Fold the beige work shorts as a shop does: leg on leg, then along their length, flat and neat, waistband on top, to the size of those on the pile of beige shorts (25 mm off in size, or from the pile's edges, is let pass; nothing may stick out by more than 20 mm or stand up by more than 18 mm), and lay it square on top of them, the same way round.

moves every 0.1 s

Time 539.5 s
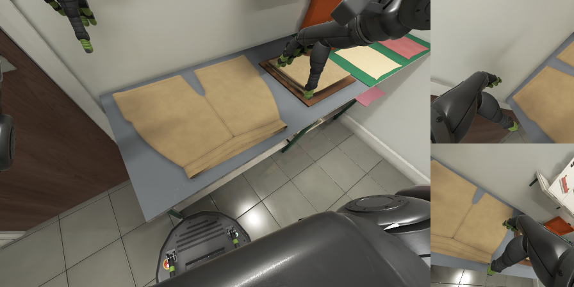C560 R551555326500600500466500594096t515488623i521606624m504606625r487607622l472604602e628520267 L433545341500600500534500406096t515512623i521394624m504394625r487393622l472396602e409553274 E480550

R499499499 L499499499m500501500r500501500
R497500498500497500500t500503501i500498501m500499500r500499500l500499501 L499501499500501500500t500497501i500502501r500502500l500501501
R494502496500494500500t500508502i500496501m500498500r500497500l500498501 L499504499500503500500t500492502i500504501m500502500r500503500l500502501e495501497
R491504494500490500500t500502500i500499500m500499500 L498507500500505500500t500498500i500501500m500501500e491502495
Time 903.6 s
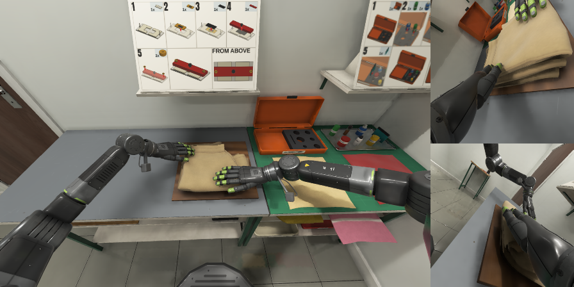C544 R522642324458591500409458503029t555604574i527643597m505653602r482644598l460623585e615572281 L453638354500599512413506451029t555396574i527357596m505346602r482355597l461377585e396601270 E500541

R498506501501501503500 Lm496519517
R498506501501500503500
R498505501 Li500500501
R499504501500500501500
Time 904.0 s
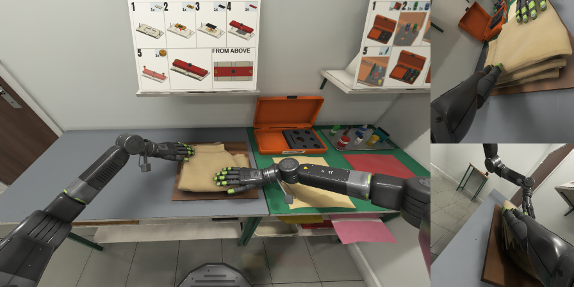C544 R521644324455589501411455503030t555604574i527643597m505654602r482644598l460623585e614576280 L453638354500599512413506451030t555396574i527356596m505346602r482355597l461377585e396601270 E500541

R499502500 Lm496520517
hold
hold
hold
R499501501
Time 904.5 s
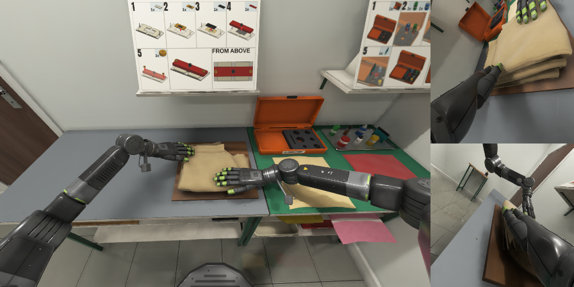C544 R521644324454589501411454503030t555604574i527644596m505654602r482644598l460623585e614577280 L453638354500599512413506451029t555396574i527356597m504347602r482355597l461377585e396601270 E500541

R499504501
R499506500
R500508500i499499502 Li499501501m496519516
R500508500
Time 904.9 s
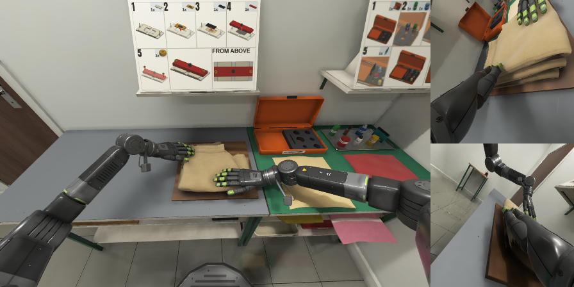C544 R521646324454589501411454503031t555604574i526646594m505654601r482645597l460623585e613578280 L453638354500599512413506451029t555396574i526357597m504347602r482355597l461377585e396601271 E500541

R499508500m499499501
R500508500i500497504
R500508500i501496505m500498503 Li500501500m497519516
R500509500i501495506
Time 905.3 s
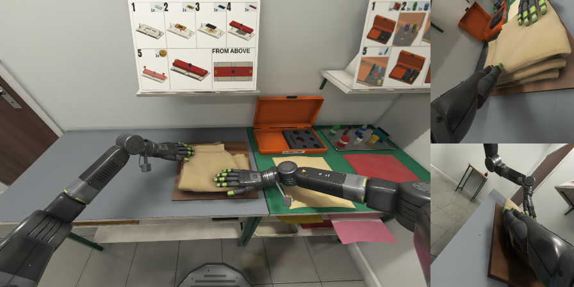C544 R521647325453588502412453503032t556604574i526646594m504655600r482646596l460623584e613579280 L453638354500599512413506451029t555396574i526357597m504347602r482355597l461377585e396601271 E500541

R500510500l501499501
R501511500t500500501m500497503 Li501500501
Ri501494506m501497504
R501511501i501494507r500498502
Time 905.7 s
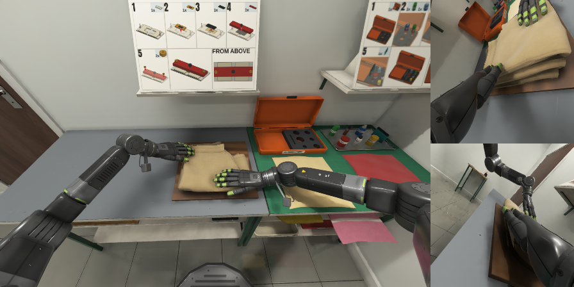C544 R521647325453588502412453503031t556604575i526645594m504655601r482646596l460623584e613580280 L453638354500599512413506451029t555396574i527356597m504347602r482355597l461377585e396601271 E500541

Ri501493507m501496504l500499502 Lm498518516
R501511500i501493508m500498502r500498503
R501512500t501500500m500497502r500498503l500498502
Ri501493508m500496504
